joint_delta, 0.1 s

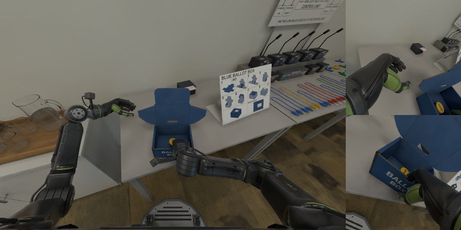R joints 38 22 -74 129 5 -104 74, 355 -19 31, 6 1 -100, 100 8 6, 16, tips 15 32 124, 21 63 125, 4 64 125, -12 63 122, -28 65 109. L joints 21 30 3 102 70 -69 33, 532 210 159, 7 -83 -55, -100 -7 -2, 40, tips 15 -19 124, 21 -74 125, 4 -74 125, -13 -75 122, -28 -77 109. Torso joints 362. Base. Head 0 46. Camera 102 1 572, 69 0 -72, 0 -100 0

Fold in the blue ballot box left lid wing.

R500501500499499501500489t501506499i500495499m500497500r500497500l500497500 L501500500501500500501501t500500500i500500500m500500500r500500500l500500500 B500500500 E499500
